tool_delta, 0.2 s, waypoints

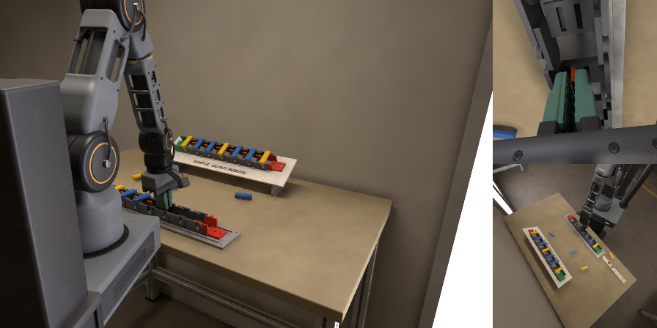R -220 440 918, 5 100 7, -51 8 -86, 6. Base. Camera 489, 1 33 95, 100 -3 0

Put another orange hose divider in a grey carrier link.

R499499487500500500502 B500500500
